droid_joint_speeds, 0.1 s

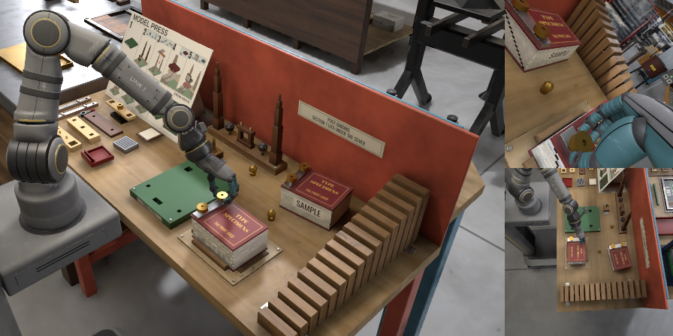R joints -42 24 -76 129 -8 18 53, 373 -238 980, 0 1 -100, 30 -96 -1, 19, tips 12 23 104, 19 55 104, 3 54 104. Torso joints 592. Base. Camera -235 -949 1765, 56 57 -60, 72 -69 3

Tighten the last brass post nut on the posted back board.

[0.35, 0.91, 0.15, -0.84, 0.70, 1.51, 1.22, 0.95, 0.000, 0.000, 0.000, 0.000, 0.000, 0.000, 0.000, 0.000, 0.000, 0.000, 0.000, 0.000, 0.00]
